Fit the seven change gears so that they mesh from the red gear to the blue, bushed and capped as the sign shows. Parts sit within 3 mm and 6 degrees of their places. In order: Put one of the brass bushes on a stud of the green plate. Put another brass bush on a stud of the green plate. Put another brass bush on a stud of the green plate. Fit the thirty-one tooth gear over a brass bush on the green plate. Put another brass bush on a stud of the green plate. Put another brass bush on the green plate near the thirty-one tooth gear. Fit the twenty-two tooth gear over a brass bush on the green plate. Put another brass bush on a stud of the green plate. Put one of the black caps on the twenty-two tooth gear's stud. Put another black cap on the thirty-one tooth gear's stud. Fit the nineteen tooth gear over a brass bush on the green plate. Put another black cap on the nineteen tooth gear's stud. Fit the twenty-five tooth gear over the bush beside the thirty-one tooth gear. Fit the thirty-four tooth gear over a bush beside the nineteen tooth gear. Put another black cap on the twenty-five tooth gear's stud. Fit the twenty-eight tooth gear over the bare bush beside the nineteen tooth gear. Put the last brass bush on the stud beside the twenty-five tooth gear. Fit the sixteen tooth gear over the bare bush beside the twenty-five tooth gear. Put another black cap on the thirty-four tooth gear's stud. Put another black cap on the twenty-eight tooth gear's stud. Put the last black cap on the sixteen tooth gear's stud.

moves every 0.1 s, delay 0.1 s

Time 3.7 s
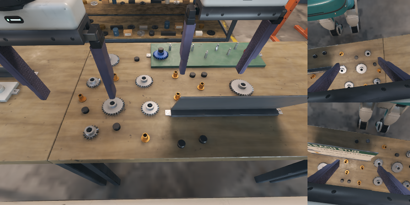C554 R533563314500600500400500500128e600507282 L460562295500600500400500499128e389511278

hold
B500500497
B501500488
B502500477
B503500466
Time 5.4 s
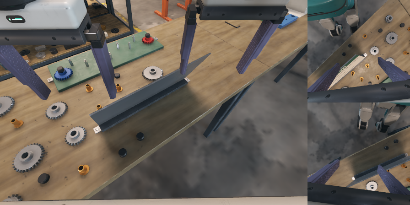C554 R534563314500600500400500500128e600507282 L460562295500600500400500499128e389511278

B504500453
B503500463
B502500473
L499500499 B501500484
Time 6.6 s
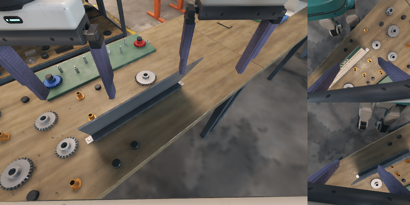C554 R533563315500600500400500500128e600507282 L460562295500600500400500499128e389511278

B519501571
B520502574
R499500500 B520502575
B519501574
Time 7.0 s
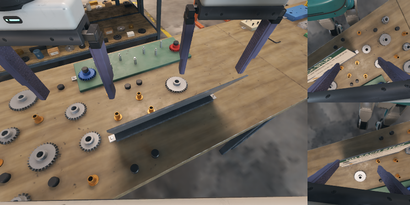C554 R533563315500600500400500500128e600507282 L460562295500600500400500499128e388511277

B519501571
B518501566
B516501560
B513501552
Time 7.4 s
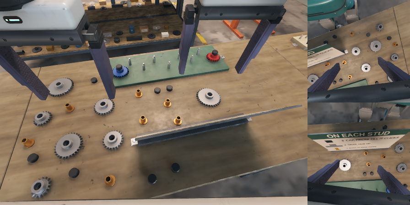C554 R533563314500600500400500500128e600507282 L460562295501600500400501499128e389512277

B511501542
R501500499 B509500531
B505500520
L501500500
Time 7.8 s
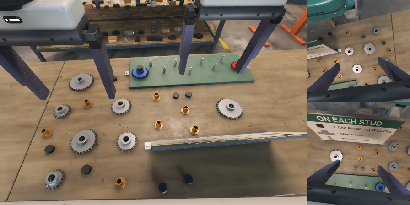C554 R533564314500600500400500500128e600507282 L460562295501600500400501499128e388511277

R501499499
hold
hold
hold
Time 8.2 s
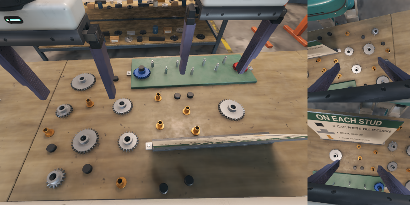C554 R533563314500600500400500500128e600507282 L460562295500600500400500499128e389512278

L500500500
hold
hold
R500500500500514500460 L500500500500514500460
R500500500500529500460 L500500500500529500460
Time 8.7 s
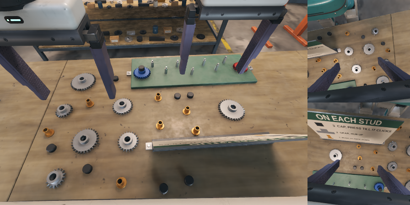C554 R533563314500600500400500508128e600507282 L460562295500600500400500508128e389512278

R500500500500541500460 L500500500500541500460
R500500500500549500500e499490495 L500500500500549500460e501505503
R500500500500552500460 L500500500500552500460e500498499
R500500500500553500460 L500500500500553500460
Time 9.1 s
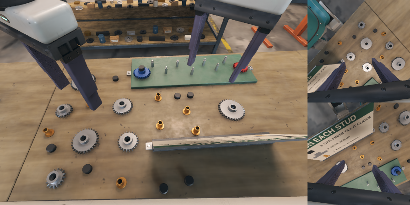C554 R533563314500600500430500571088e600503280 L460562295501600500429500571088e389514279

R500500500500553500460 L500500500500553500460e500498499
R500500500500553500468 L499501500500550500460
R500499500500553500500e498488494 L493505500500533501464e496503498
R499500500500553500500 L485513501500516503500
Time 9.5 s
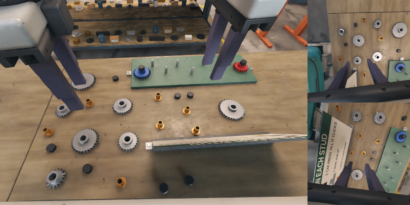C554 R533563314500600500504500600042e599499278 L459563295500600500491500600048e388515279

R499500500501553500500 L475522503500511505500
R500500500500553500500e498488493 L467530504500513507500
R500500500500553500500 L463533504501515507500
R500501500501550500500 L462534504501516507500
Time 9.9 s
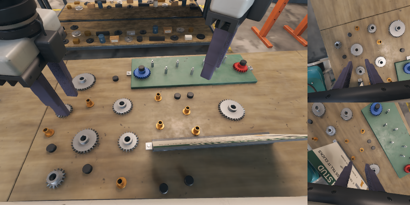C554 R533563315500600500576500565042e597494276 L445575297491600501511500599043e381522274

R499509501503532502500 L462534504501516508500
R499520503505514503500 L463533504502515508500
R499533506509509504500e509506497 L463533504503515507500
R497543508513510505500 L462533504503515507500
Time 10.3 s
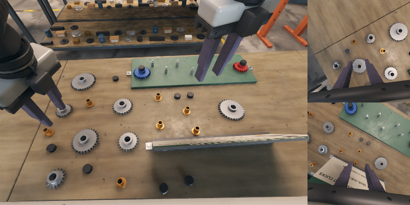C554 R533570316498600506593500537042e599494274 L430589299482598506532500595043e375529267

R497547508515510505500 L463533504503515507500e482512471
R497548508515510504500 L464532504503515507500e484508470
R497548508514511504500 L467530504503514506500
R497547508514511503500e494524520 L473527503503511504500
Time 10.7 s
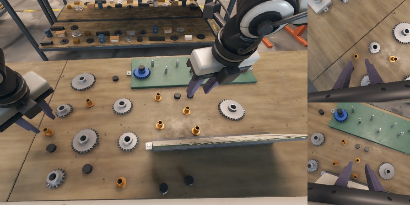C554 R532593320494595531598499520042e600498277 L412605301474595517555500584043e366535251

R496545508515510502500e491534527 L484522502502507503500
R496540508514509502500e492542525 L494517501e499508493
R497527506509506502500e496534516 L499509500
R499513503505503501500 L500503500
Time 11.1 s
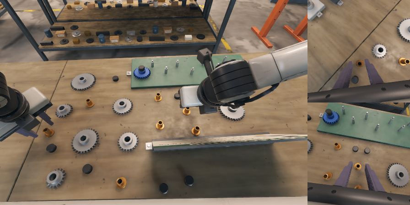C554 R530611322497588548600500507042e597514287 L408613301472594520560501580043e364538247

R500504501
R500501500501501500500
R500500501
hold
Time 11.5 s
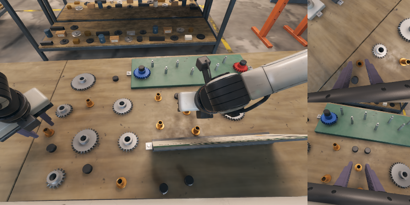C554 R530612323497586550600500505042e597516288 L408613301472594520560500580043e364538248

hold
hold
R501507501 L501506500501500500500
R502513502 L501512501
R501513501 L501513501
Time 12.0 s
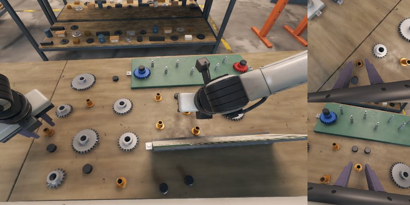C554 R530614323498587550600500505042e597517288 L408615301472594521560500580043e364538248

R500510500 L500509500
L500505499
R500501500
hold
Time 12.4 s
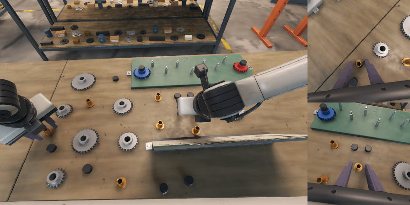C554 R530618323498587550600500505042e596520289 L408618302472594521560500580043e365540248

R500500500500499500460 L500500500500500499460
R500500500500499500460 L500500500500500499460
R500500500500500500460 L500500500500500500460
hold
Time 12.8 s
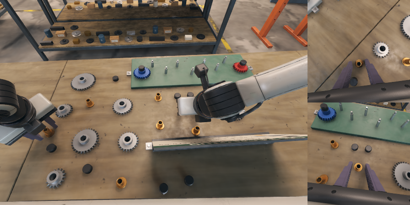C554 R530618323497586550600500506028e596520289 L408618302473594521560499580043e365540248

R500500500500500500472
L500500500500500500476
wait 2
R500498501 L500498501
R501487502e502488496 L502486502500501500500
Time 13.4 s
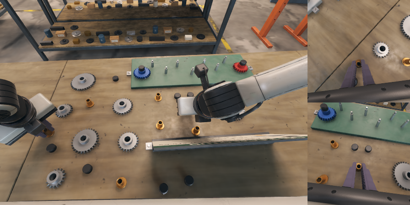C554 R530618323497587550600500506017e597520289 L408618301473594521560499580017e365540248

R503474504e506479491 L505473503500502500500
R509464511499501500500e513476484 L512463508500504500500
R515461519499502500500e518477480 L521459515500507500500
R522467528500502500500e519484480 L530464521500510501500
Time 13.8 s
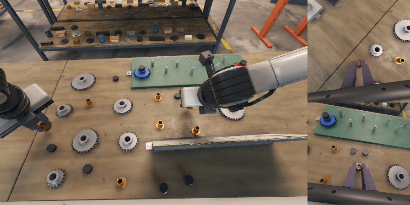C554 R533605327498587550600500505017e602510282 L412605304474594523564499577017e366536253

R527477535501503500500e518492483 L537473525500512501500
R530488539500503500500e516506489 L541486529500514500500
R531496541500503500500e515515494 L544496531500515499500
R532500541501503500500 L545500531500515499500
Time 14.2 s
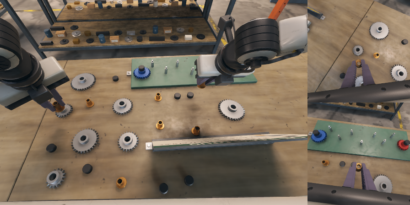C554 R544597340499587549600500502017e607510277 L427595314477594526576500565017e373533266

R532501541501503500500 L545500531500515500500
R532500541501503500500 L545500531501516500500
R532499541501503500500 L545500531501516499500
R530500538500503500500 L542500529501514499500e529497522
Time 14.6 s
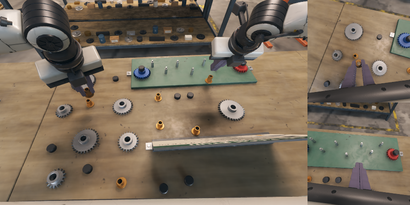C554 R560597361501587550600500496000e610516277 L450596329485594531590500543017e391533284

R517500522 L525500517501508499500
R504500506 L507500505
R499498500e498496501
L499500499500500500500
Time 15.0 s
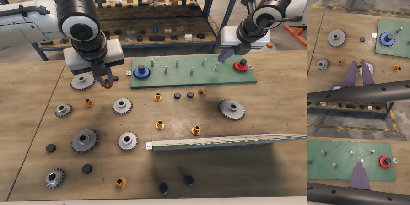C554 R566597369502587549600500495000e609516279 L459595336489594533594499534017e396532288

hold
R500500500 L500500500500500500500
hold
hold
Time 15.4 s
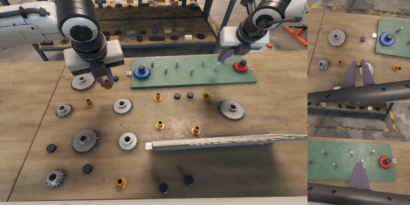C554 R566597369502587549600500494000e609516279 L459595336489594533594499534017e396532288

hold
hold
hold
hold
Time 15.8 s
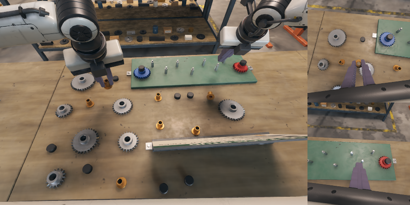C554 R566597369503587550600500494000e609516279 L459595336489594533594499534017e396532288

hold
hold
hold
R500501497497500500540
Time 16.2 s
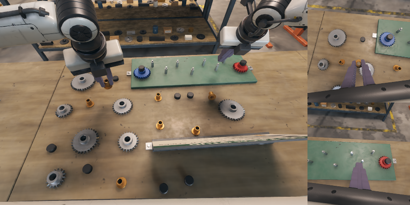C554 R566597369503587550600500494000e609516279 L459595336489594533594499534017e396532288

R499502493493501500540
R497504488488501500540
R495505485484501501540
R494504483483501501528
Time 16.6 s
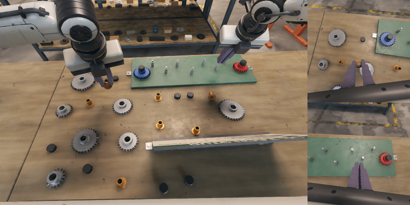C554 R566598366503592540600500493014e607516280 L459595336489594533594499534017e396532288

R494504483483501501500
R495505482483501501500
R495505482483501501500
R495505483483501501500
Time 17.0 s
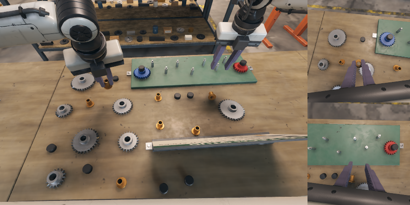C554 R563600357501599512600500492042e599518287 L459595336489594533594499534017e396532288

R494505483483502501500
R495505482482502501500
R495504483483501502500
R494505483483501502500
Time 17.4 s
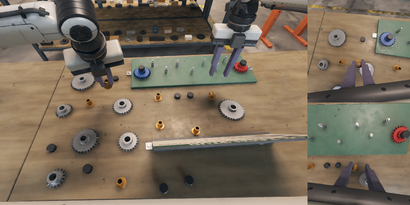C554 R560602349498599484599500489042e590523293 L459595336489594533594499534017e396532288

R495506483483501501500
R496509485485501501500
R496512487488501501500
R498516492492501501500
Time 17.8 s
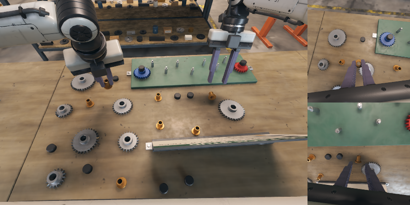C554 R558605342495592461599500488042e580531297 L459595336489594533594499534017e396532288

R499518497
R500519499
R500519500
R500518501
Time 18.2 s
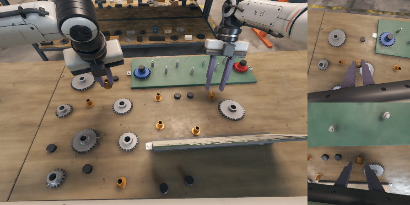C554 R558613341494590457599500487042e577537298 L459595336489594533594499534017e396532288

R500515501
R501511500
R501508500
R500505500
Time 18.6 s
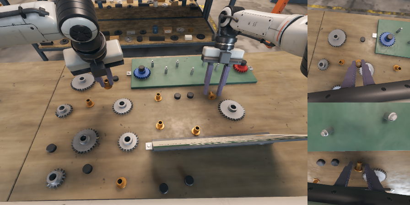C554 R558619341494590457599500487042e576540298 L459595336489594533594499534017e396532288

hold
hold
R500500500500500500460
R500500500500500500460
R500500500500500500460
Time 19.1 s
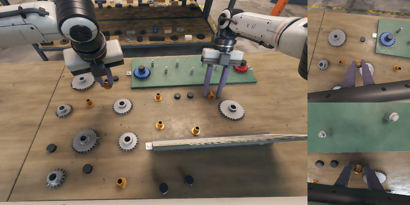C554 R558620341494590457599500487042e576540298 L459595336489594533594499534017e396532288

hold
R500499500500500500470
hold
R500494500
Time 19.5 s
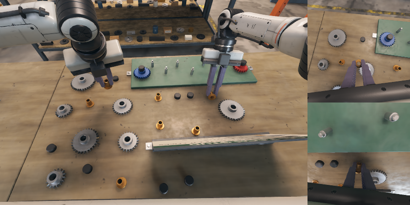C554 R558620341494590457599500487017e576540298 L459595336489594533594499534017e396532288

R500485500
R500482500503501500500
R500488501507502499500
R500495501511504498500e529475490
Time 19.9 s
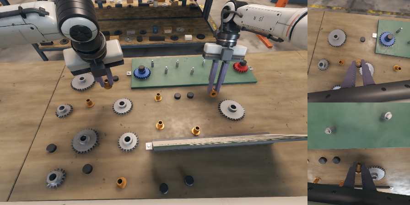C554 R558614341495592461599500486017e579536298 L459595336489594533594499534017e396532288

R500499501514505498500e533476486
R500499500516506498500
R499499500516506497500
R499500500516506497500
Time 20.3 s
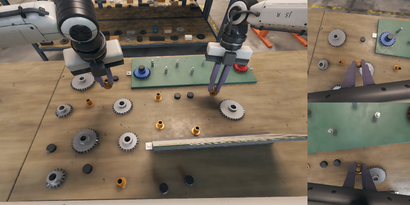C554 R557614341497599485597500477017e596524290 L459595336489594533594499534017e396532288

R499500501516505496500
R499500501515505496500
R499500500515506495500
R500500500515506495500e510496492
